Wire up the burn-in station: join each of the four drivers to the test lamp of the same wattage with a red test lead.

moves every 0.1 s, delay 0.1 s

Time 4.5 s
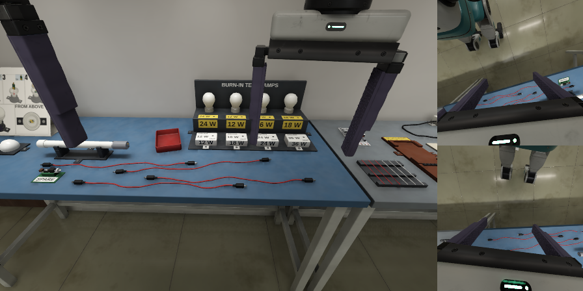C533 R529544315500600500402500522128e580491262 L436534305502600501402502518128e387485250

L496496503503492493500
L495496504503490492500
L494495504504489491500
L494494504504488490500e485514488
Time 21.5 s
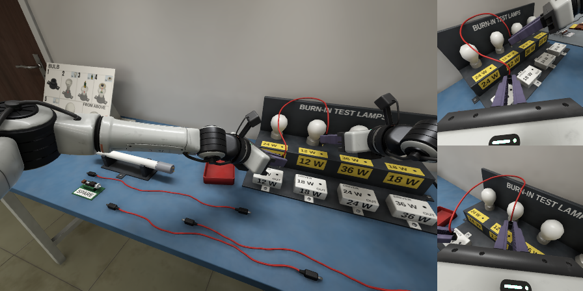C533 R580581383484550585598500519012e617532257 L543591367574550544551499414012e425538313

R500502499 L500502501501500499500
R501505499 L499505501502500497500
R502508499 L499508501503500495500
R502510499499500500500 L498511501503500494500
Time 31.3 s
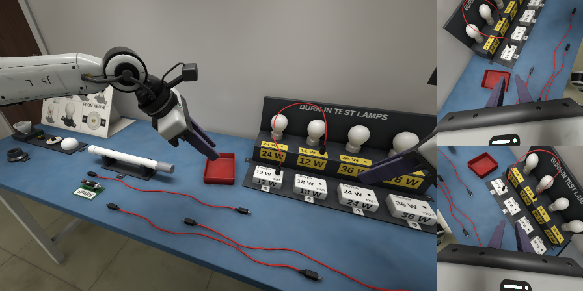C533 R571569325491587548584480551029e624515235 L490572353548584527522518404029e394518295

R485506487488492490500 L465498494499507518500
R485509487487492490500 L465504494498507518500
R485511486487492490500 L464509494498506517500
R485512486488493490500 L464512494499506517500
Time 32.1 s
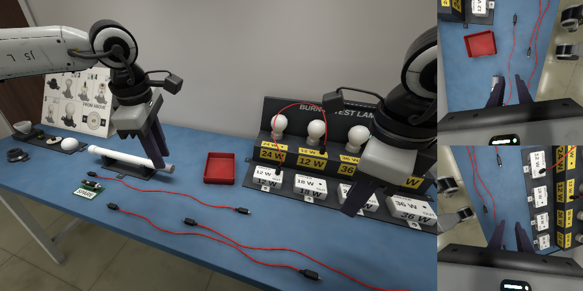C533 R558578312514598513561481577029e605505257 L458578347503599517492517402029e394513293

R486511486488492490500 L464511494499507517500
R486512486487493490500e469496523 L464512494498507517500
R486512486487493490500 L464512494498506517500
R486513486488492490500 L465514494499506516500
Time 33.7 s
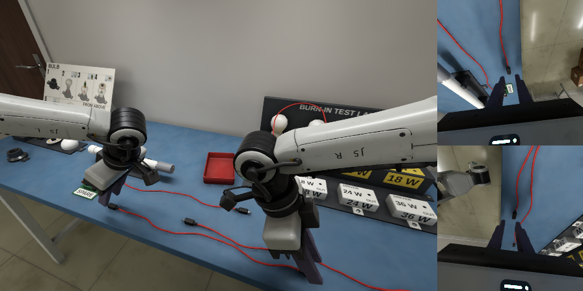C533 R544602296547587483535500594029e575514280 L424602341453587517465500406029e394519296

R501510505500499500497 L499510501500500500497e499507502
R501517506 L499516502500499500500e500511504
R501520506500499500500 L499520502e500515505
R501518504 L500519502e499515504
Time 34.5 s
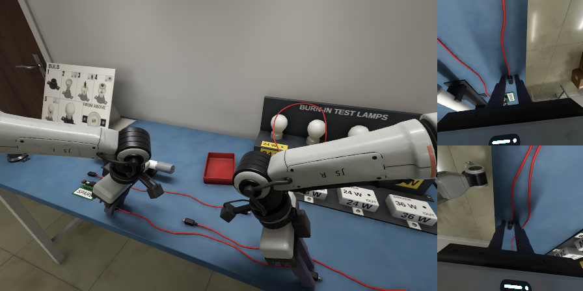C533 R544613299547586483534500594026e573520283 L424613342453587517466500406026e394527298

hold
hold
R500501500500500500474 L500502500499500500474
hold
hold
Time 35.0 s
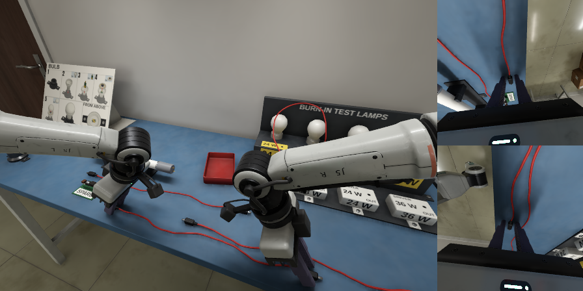C533 R544613299547586483534500594026e573520283 L424613342453587517466500406014e394527298

L499502498
hold
hold
hold
hold
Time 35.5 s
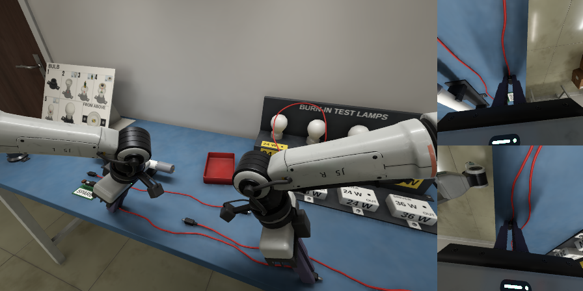C533 R544613299547586483533500594012e573520282 L424613342453587517466500406012e394527298

R500497501 L500497498
R500490502501500501500 L501491498499500499500
R501479502503502502500 L504479500500499497500
R503469502505504503500 L508469500500498495500
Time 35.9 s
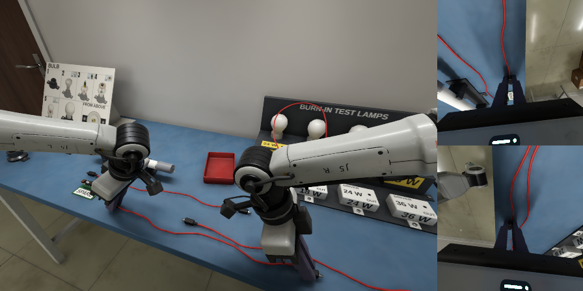C533 R544608300546588485535498594012e575517281 L425608342455588516467500406012e393525297

R506462503507506505500 L513461501500497491500
R511458504510508506500e527470476 L517458502500495488500
R515460505512510507500 L523460502500495487500
R518466506513510507500 L528465502500495486500
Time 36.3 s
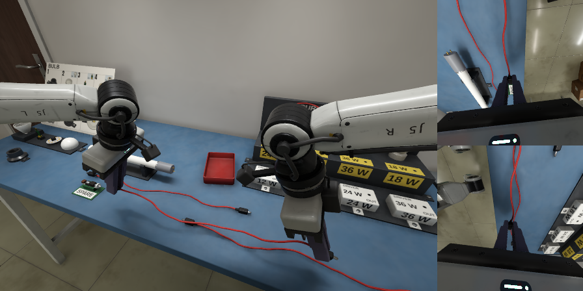C533 R548593301538592492544490589012e583508274 L431593342467593514472505404012e390522294

R524475508512510507500 L536474503500495486500
R529482509513509507500 L543483503500495486500e512491506
R533487509513509507500 L548488504500495486500e515492508
R535490510513510507500 L551489504500495485500e514496508
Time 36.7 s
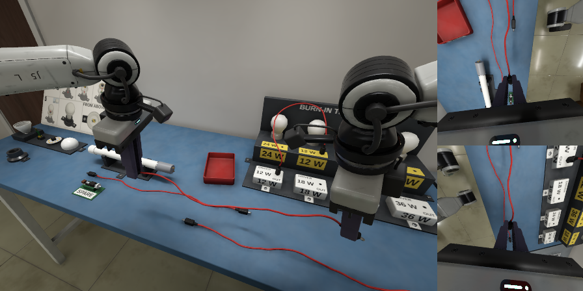C533 R561582305525596508560478577012e604503256 L451581344489599512483510402012e395517295

R535491510513510507500 L551491503500495485500e514498509
R535490510513510507500 L551491503501495485500e514499509
R535489510513510508500 L551490504501495485500e514500508
R535490510513510508500 L551490504500495485500e514501508
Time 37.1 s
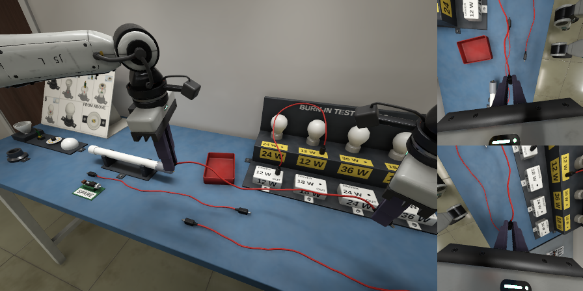C533 R574578309517596523573472563012e615506244 L471578345508599513492513401012e400516298

R535490510513510507500 L551490504500495485500e514501508
R535489511513510507500 L551490504500495485500e515501508
R536491510513509507500 L552493503500495485500
R537493510513509507500 L553497504501495485500
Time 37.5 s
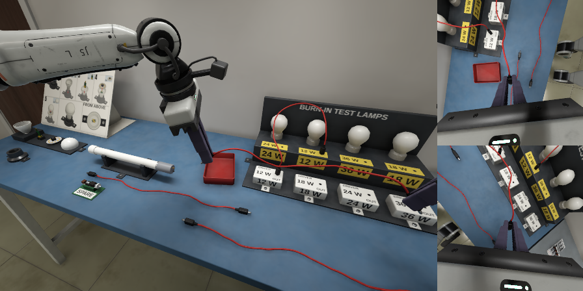C533 R590573314510591539584471545012e626515228 L494573347529595514503514401012e407516302

R536494510513510507500 L554501504501495485500
R536495509513510507500 L554503503501495485500
R537495509514510507500 L554504503501495485500
R538495509514510507500 L555504503500495485500e521509508
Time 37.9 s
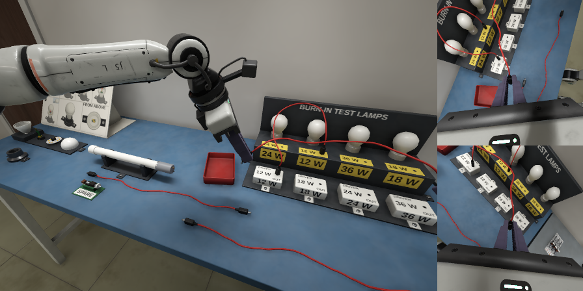C533 R607570318507583556593474527012e632526215 L518574349548586518514513402012e416519307

R538496509513510507500 L555505503500495485500e524509508
R537496509513510507500 L554505504501495485500e523511507
R536496511513509507500 L552505504501495485500e523512506
R533497514512509507500 L549506504501495486500
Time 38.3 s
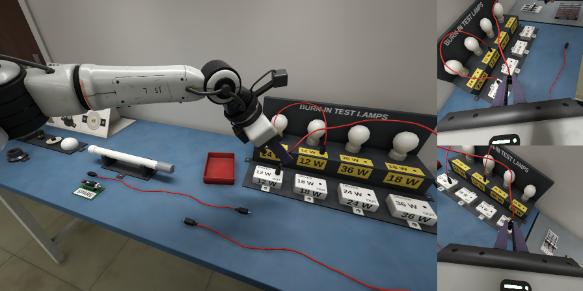C533 R623568323507570571598482507012e633536204 L542576350564574522524508403012e427524311

R527501523511508506500 L543507505501496487500
R521504532510507505500 L535509506501496489500
R514508541508506504500 L527511507500497491500
R509510547507506504500e499482535 L522512507500497492500
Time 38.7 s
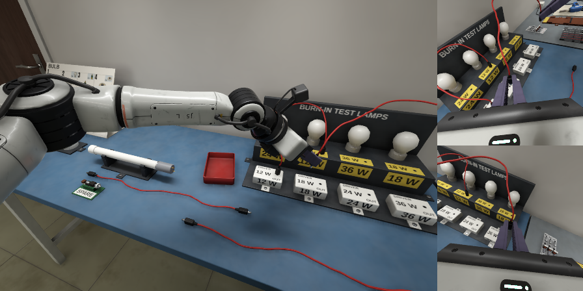C533 R635569335510560580599492494012e633537205 L560579352575561526531504405012e437529313

R507512550507505503500e496481542 L520513507501497493500
R507512548507504503500 L520513507501498493500
R505517539505504503500 L517517506500498494500
R503520530504503502500 L514520505500498496500
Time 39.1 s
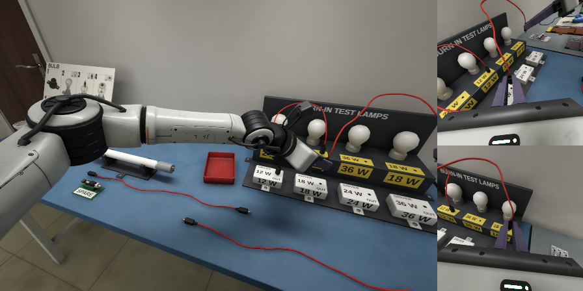C533 R638576357513552584599499485012e631530226 L570586356580552530535500406012e445538313

R502519519 L509519503
R501517509 L505516502
R499510503 L502511501
R499504501 L500505500
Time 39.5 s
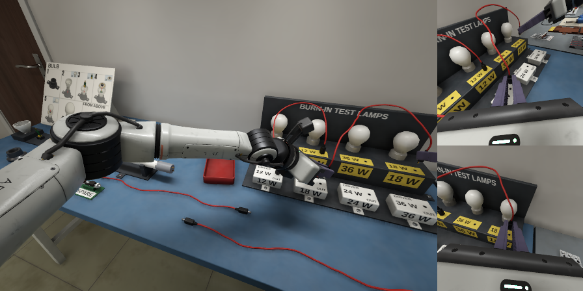C533 R639583362514550585599500484012e630532231 L573593357581550531536500407012e449542313

R499502500
hold
hold
hold
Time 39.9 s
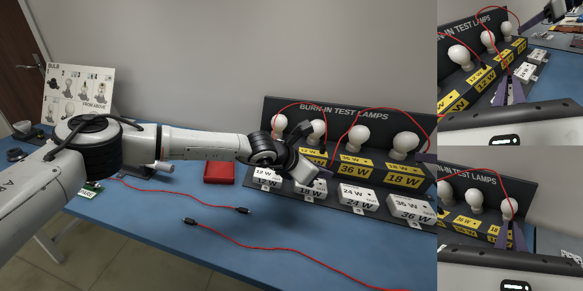C533 R639584362514550585599500484012e630532232 L573593357581550531536500407012e449543313

hold
hold
hold
hold
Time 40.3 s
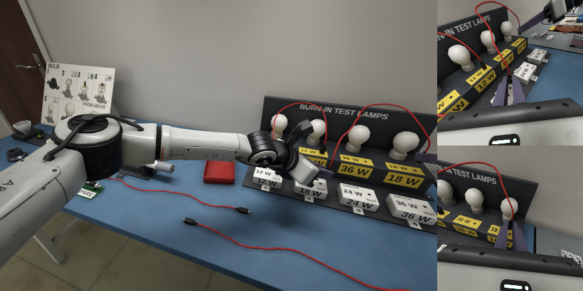C533 R639584362514550585599500484012e630532232 L573593357581550531536500407012e449543313

R501501499 L500502501e502498500
R502504499 L499505502
R503508499 L499508503
R503510499 L499510503
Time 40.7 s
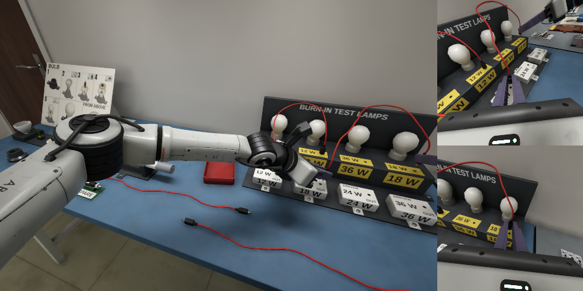C533 R639585362514550585599500484012e630533232 L573595357581550531536500407012e449543313

R502509499 L500509502
R501508499 L500509501
R500508500 L500509500
R500508500 L500508500
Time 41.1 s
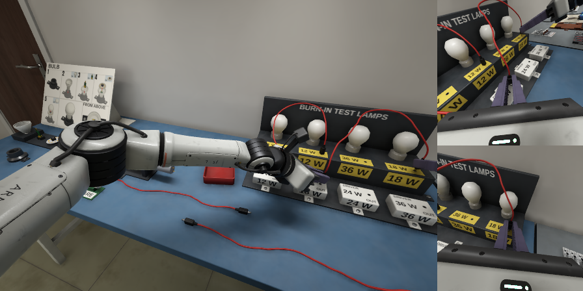C533 R640589362514550586599500484012e630535232 L573599358581550531535500407012e450546313

R500508500 L501508501
R500509500499500501500 L501508501
hold
hold
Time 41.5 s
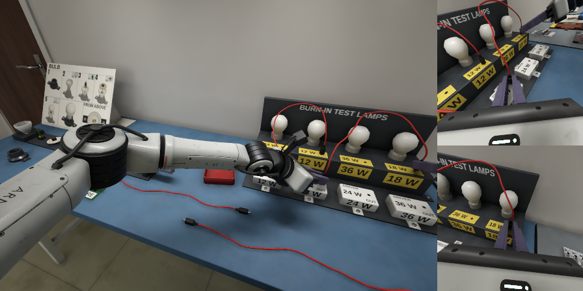C533 R640590362514549586599500484012e630536232 L573600358581550531535500406012e450547313

R500510501 L501509501
R500512501 L501510501
R500516501 L501513501499500502500
R500521501 L501516501
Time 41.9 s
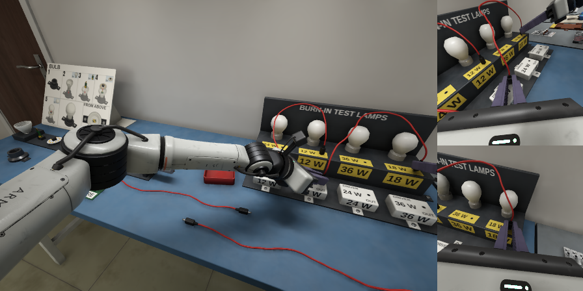C533 R640590362514549586599500484012e630537233 L573600359581549531535500406012e450548314

R500524501 L501518501
R500523501 L501517501
R500524501
R500525501 L501518501
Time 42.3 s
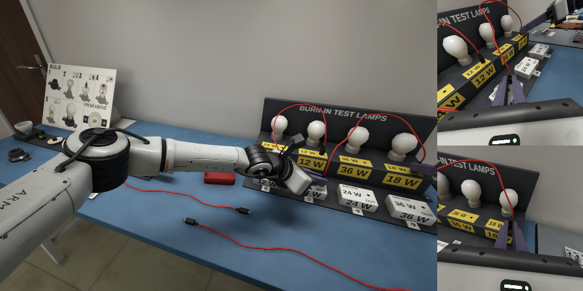C532 R641591363514547587599500484012e631538233 L573601359582549531535500406012e451549314

hold
hold
R500522501 L501516501
R500519501e498495505 L501514501
R500513501 L501509501
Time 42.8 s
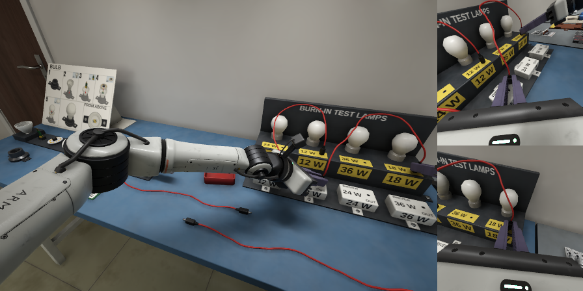C533 R641591363514547587599500484012e631538233 L573601359582548531535500406012e451549314

R500506501 L501505501
R500501501 L501501501
R500498501 L500498501
R500497501
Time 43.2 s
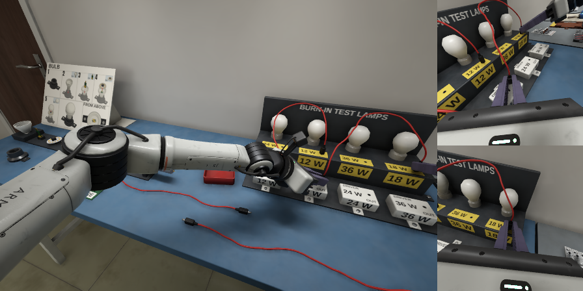C533 R640591362513550586599500484012e630535232 L573601358581550530535500406012e450547313

hold
hold
R500498500 L500499501
hold
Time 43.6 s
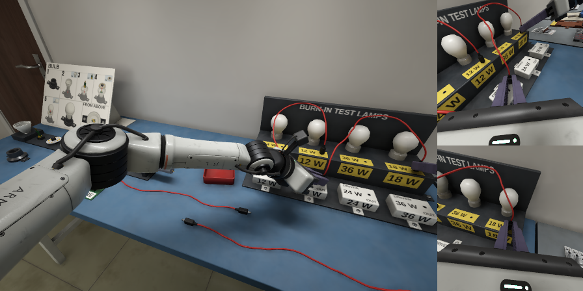C533 R640591362513551585599500484012e629535232 L572601358580551530535500406012e450547313

R500499500 L500500501
hold
hold
hold
hold
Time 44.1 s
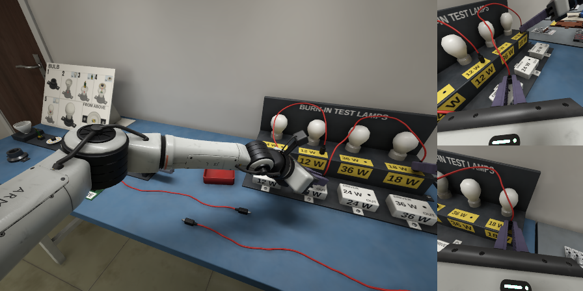C533 R640591362513551585599500484012e630535232 L572601358580551530535499406012e450547313

R500499500500500500510 L500500501500500499510
hold
R500499500500500500517 L500500500501500500517
hold
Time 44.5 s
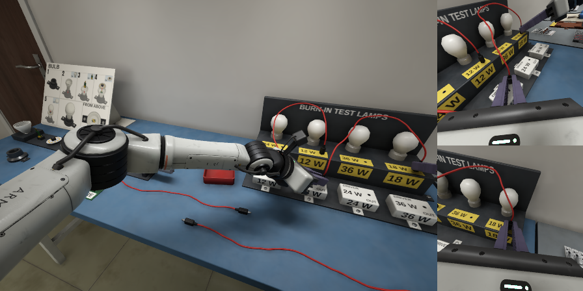C533 R640591362513551585599500484020e630535233 L572601358581551530535499406013e450547313

hold
L501502500
hold
hold
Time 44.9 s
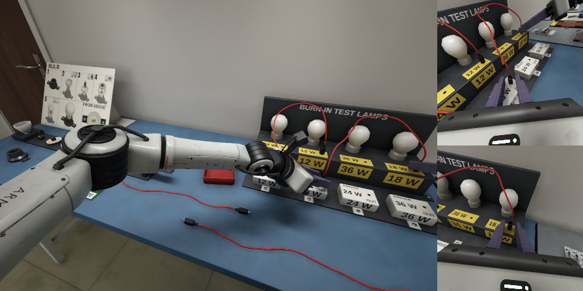C533 R640591362513551585599500484029e630535233 L573601358581551530535500406029e450547313

hold
R500500499 L499500500
R500499498 L498499499
R499495493 L493495498
R497491486 L488490496
R496484477 L484486494
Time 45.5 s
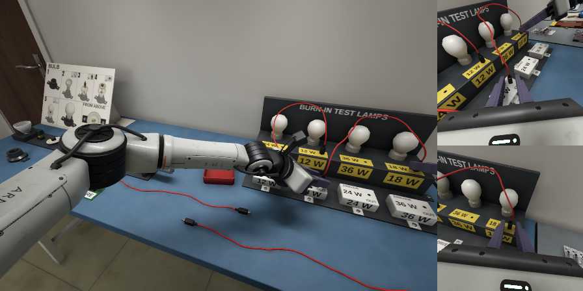C533 R640589359513551585599500484029e631535228 L570600357581551530535500406029e446546313

R495479469 L482484493e478486503
R494475462 L481483493
R493474459500500500500 L483482493
R492474458 L484483493
